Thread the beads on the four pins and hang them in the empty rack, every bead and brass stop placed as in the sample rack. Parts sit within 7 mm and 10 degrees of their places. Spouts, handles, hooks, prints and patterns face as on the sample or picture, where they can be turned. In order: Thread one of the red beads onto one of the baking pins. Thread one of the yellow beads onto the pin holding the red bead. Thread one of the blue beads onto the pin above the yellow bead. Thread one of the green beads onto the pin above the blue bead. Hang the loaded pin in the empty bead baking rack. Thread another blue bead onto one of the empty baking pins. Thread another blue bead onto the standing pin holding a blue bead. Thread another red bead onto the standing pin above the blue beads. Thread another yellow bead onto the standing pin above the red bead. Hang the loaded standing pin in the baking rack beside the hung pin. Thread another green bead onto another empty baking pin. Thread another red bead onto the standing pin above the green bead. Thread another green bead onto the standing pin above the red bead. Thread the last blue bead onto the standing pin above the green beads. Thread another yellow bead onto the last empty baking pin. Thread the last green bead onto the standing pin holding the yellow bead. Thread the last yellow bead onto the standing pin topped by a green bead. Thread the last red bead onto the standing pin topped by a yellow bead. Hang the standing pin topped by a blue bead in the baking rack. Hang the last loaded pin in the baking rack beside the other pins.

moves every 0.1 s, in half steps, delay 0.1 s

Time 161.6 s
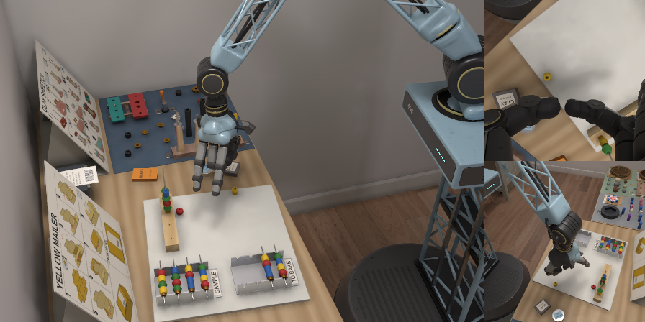C539 R483769575511599490455496411007t500482657i530617663m500513659r470616664e549613593

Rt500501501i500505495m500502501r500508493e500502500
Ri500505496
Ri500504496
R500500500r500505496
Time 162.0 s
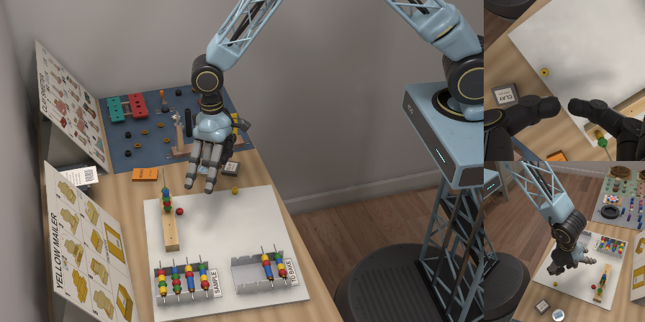C539 R483769575511599490455496411008t500483658i530621661m500515660r470620661e549613593

R503504502t500497500m500503500r500505496
R508516506t500494500i500505496m500506500
R518534512t500491500i500503497m500509500
R527560521t500492500
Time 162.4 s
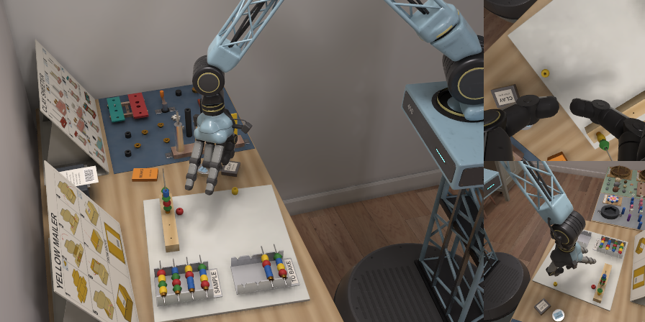C539 R484773576511599490455496411018t500478658i530624658m500520660r470624657e548614594

R537580524
R538590525
R532586521m500501500
R522568514
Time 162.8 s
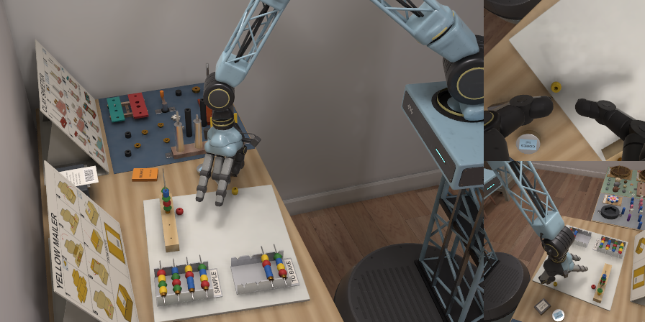C539 R491789581511599490455496411027t500473658i530624657m500524660r470625657e542622597

R510546507
R503520502
R502506501
hold
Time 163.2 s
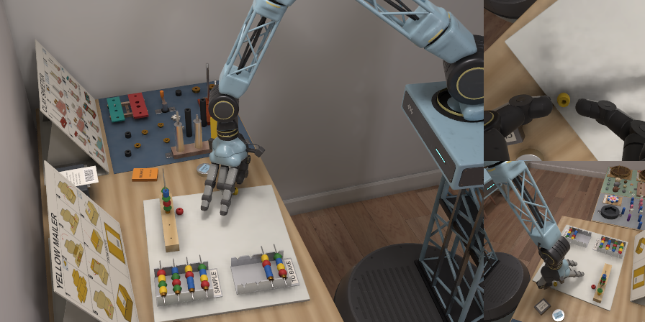C539 R493795582511599490455496411028t500473658i530624657m500524660r470625657e540625598

hold
R498510499
R498520496
R499526497
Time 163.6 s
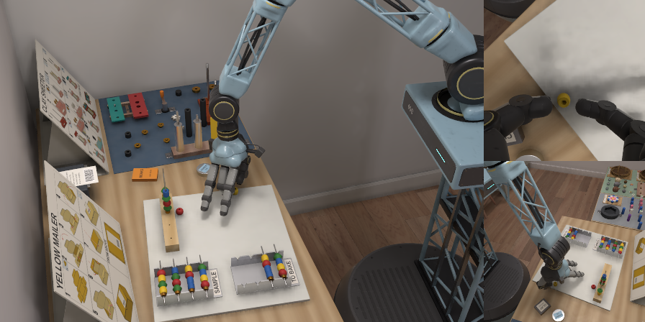C539 R493797582511599490455496411028t500473658i530624657m500524660r470625657e539627598

R498520499
R499512502
hold
hold
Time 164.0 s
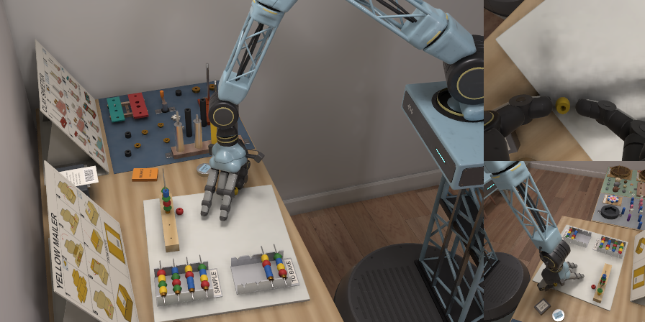C539 R492800582511599490455496411028t500473658i530624657m500524660r470625657e537629598

Rt500503500m500498500
Rt500506500m500495500
hold
Rt500504500m500495500
Rt500503500m500495500
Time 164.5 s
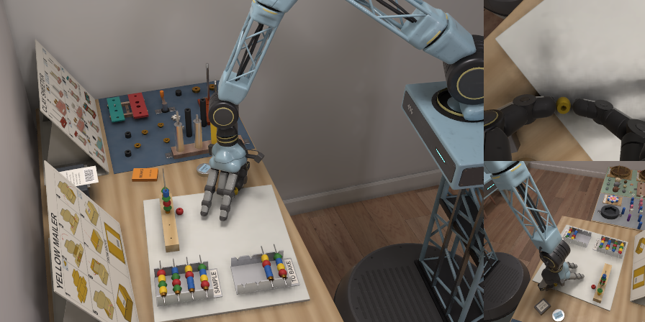C539 R492800582511599490455496411019t500478658i530624657m500520660r470625657e537629598

Rt500503500m500495500
Rt500499500m500499500
Rt500500498i500499501m500498498r500499501
Rt500502498i500493506m500495497r500495504
Rr500492507
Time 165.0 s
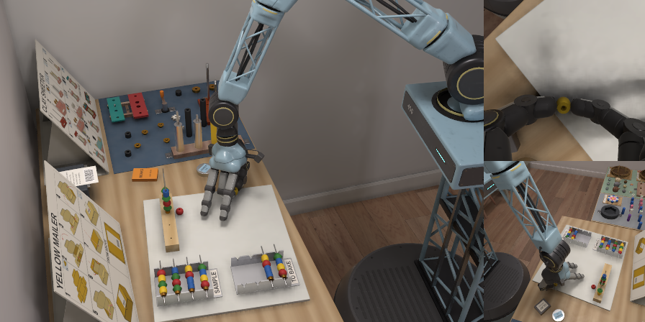C539 R492800582511599490455496411015t500478658i530624658m500517660r470624657e537629598

R500498500t500503499i500492506m500495498r500493506
R500488500t500504499i500492506r500492506
R500474500i500492506r500491506
R500454500i500492505m500495498r500493505
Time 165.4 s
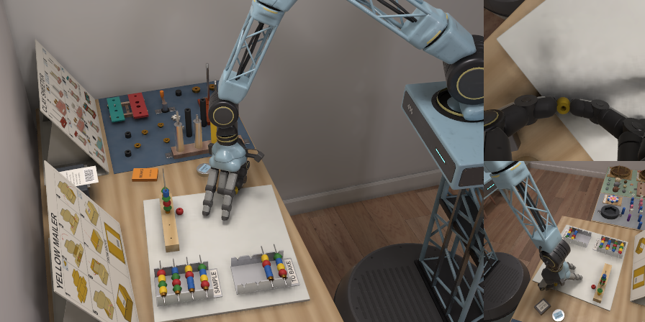C539 R492798582511599490455496411013t500479658i530613666m500516659r470612667e538627598

R500436500i500492505r500492505
R495414497i500492505r500492505
R487398494i500492505
R471394490i500492504r500495503
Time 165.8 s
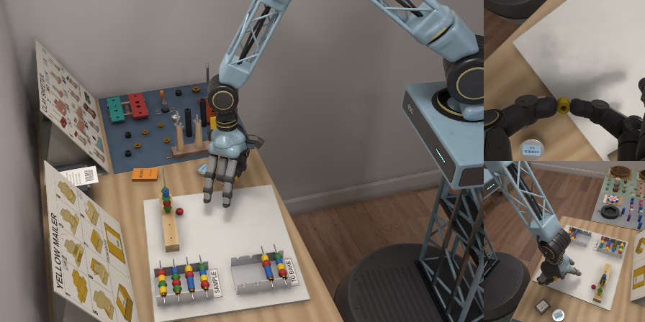C539 R491782581511599490455496411013t500479658i530603673m500516659r470604672e546617598

R455400489
R436412484
R422424477i500497501
R410440473
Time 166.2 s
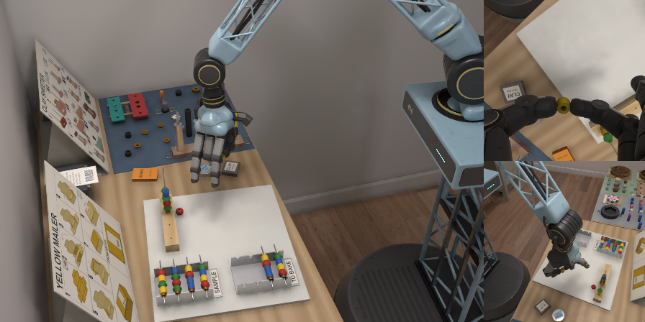C539 R480764578511599490455496411013t500479658i530597675m500516659r470601674e551611595

R401456472
R396472472
R393484470e451554472
R396494472e449562471
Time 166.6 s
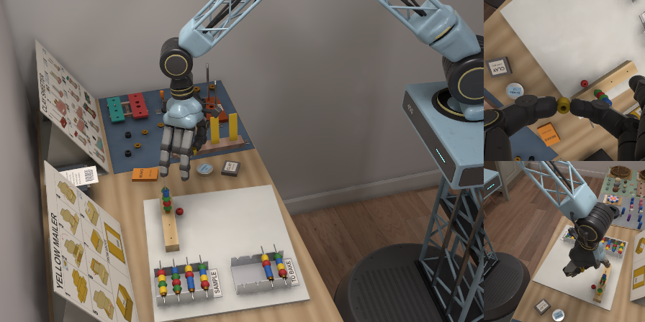C539 R459757573512599490455497411013t500479658i530595676m500516659r470601674e543619591

R405504473e451566477
R428512481
R452514485
R478510493
